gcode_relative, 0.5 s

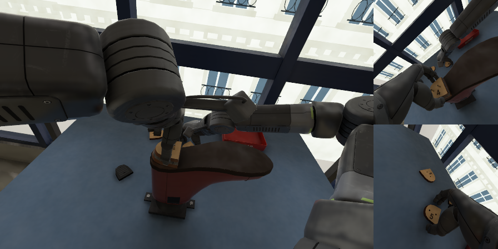R 499 -383 14, 0 0 -100, 100 -4 0, 62, tips 15 9 124, 24 86 125, 6 86 125, -10 40 62, -21 39 57. L 368 -202 219, 0 0 -100, -73 69 0, 49, tips 15 -14 124, 24 -78 125, 7 -78 125, -10 -40 66, -22 -39 60. Base. Camera 158 -57 482, 59 -52 -62, -59 -80 11

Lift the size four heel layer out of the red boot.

T1 G91 G1 X0.0 Y0.0 Z0.0 A0.0 B0.0 C0.0 S42.5
T1 M100 (thumb) -0.1 8.6 -0.1
T1 M100 (index) 0.0 -6.1 0.0
T1 M100 (middle) 0.0 -8.3 -0.1
T1 M100 (ring) 0.1 -0.7 -4.0
T1 M100 (little) 1.0 1.1 -3.1
T2 G91 G1 X0.0 Y0.0 Z0.0 A0.0 B0.0 C0.0 S30.2
T2 M100 (thumb) 0.2 -8.3 -0.8
T2 M100 (index) -0.6 2.7 0.1
T2 M100 (middle) -0.2 3.0 -0.5
T2 M100 (ring) 0.0 -0.1 -2.8
T2 M100 (little) 0.8 -1.0 -2.1
